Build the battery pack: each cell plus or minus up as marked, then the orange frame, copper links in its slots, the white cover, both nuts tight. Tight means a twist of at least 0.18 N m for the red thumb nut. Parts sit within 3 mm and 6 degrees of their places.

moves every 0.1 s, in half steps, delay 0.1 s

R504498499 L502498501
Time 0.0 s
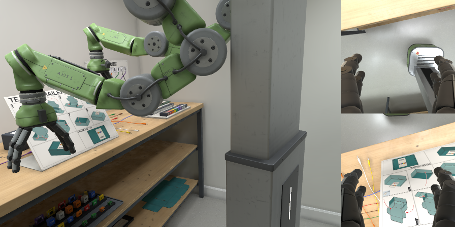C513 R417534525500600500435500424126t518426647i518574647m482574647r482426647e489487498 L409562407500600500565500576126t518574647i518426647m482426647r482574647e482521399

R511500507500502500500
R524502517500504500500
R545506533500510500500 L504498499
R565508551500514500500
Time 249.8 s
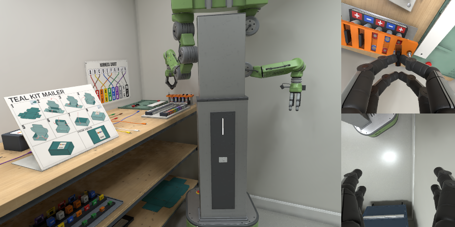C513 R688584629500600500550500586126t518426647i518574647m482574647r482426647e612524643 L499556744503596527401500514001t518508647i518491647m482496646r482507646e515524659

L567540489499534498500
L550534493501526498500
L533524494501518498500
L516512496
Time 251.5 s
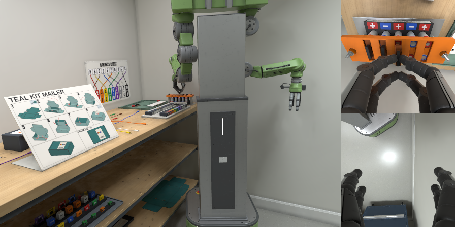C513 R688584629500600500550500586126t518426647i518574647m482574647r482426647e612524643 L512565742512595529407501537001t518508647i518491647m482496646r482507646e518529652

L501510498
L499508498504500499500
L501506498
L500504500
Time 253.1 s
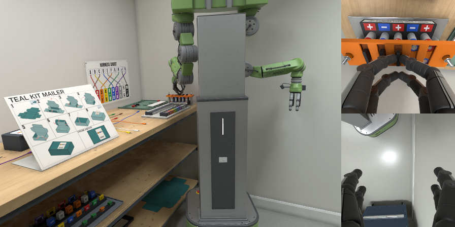C513 R688584629500600500550500586126t518426647i518574647m482574647r482426647e612524643 L512568741514593533407500537003t518510647i518490647m482495647r482508646e519531649

Lt500502500i500498500m500498500r500502500
Lt500505500i500494500m500493500r500505500
Lm500492500
Lt500502499i500495499
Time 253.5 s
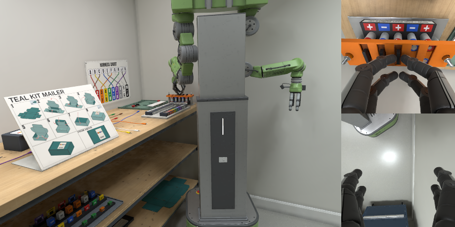C513 R688584629500600500550500586126t518426647i518574647m482574647r482426647e612524643 L512568741514593533407500537010t518513647i518487647m482491647r482511646e519531649

Li500496499
Li500499500
L501494498i500501500r500501500
L501488498
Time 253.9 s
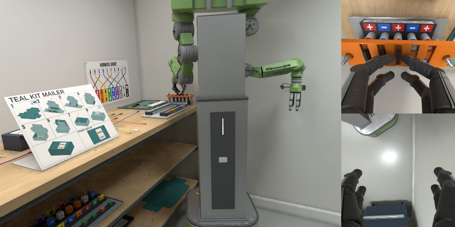C513 R688584629500600500550500586126t518426647i518574647m482574647r482426647e612524643 L512568741514593533407500537015t518514646i518483646m482486647r482514646e519531648

L498480499i500502500
L498474499t500501501i500501500
L496478499498498499500
L488482499498496499500i500499500m500499499r500501500
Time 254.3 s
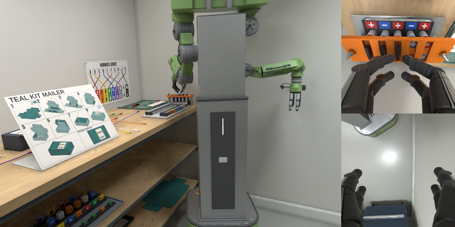C513 R688584629500600500550500586126t518426647i518574647m482574647r482426647e612524643 L512563741513593533407500537013t518515647i518485646m482485647r482514646e518530650

L469484500498486499500m500499500
L449484503499476498500t500501500
L425492502498464499500m500499500r500501500
L401500504498454499500
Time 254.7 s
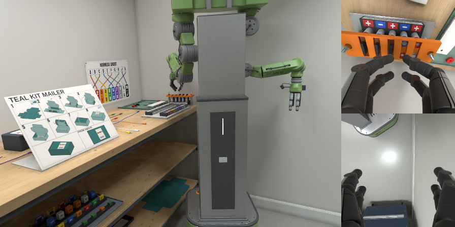C513 R688584629500600500550500586126t518426647i518574647m482574647r482426647e612524643 L504560742510594533403502524015t518516647i518484647m482484647r482515646e517528652

L389506505496448499500
L382512506496444501500
L381516505496442501500
L382518506496442501500
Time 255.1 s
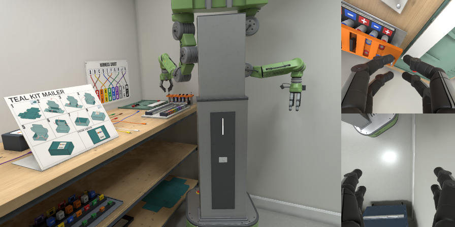C513 R688584629500600500550500586126t518426647i518574647m482574647r482426647e612524643 L479562743498595532401503485016t518516647i518484647m482484646r482516646e512527659

L382518506496444501500
L382518506498444501500
L384518506498444501500
L389520505496446501500
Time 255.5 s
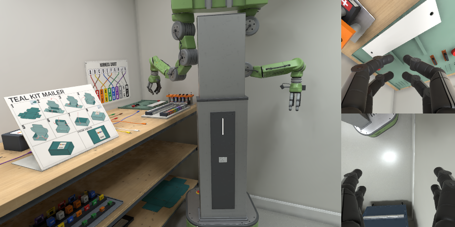C513 R687584629500600500550500586126t518426647i518574647m482574647r482426647e612524643 L453567744487596525416503446016t518516647i518484647m482484646r482516646e503525669

L399522506496452501500
L408524504498456501500
L420524503499460502500
L433520503499466502500
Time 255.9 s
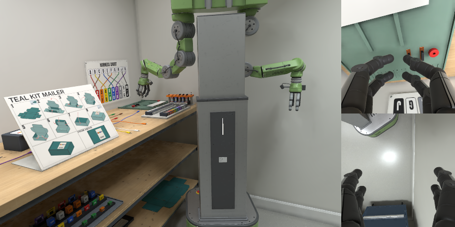C513 R687584629500600500550500586126t518426647i518574647m482574647r482426647e612524643 L431572745480597516440501420016t518516647i518484647m482484646r482516646e492521677

L450516501498476501500
L468510502499484502500
L485504500
L496500499499498502500
